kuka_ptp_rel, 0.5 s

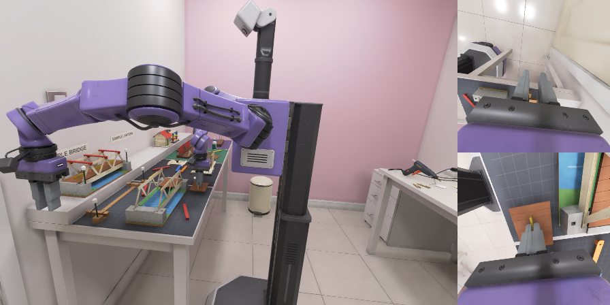R joints 111 29 47 133 65 63 -11, 309 -98 34, 0 0 -100, 100 7 0, 3. L joints 121 56 45 79 -43 -91 -46, 560 420 162, 0 0 -100, 100 5 0, 21. Torso joints 753. Base. Camera 47 855 449, 13 -96 -25, -99 -14 5

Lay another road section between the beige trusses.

R: PTP_REL {A1 9.90, A2 0.09, A3 12.23, A4 -1.86, A5 17.25, A6 10.42, A7 -10.36}
R: GRIP(0.1)
L: PTP_REL {A1 -0.27, A2 -0.19, A3 0.07, A4 -0.43, A5 0.15, A6 0.03, A7 -0.26}
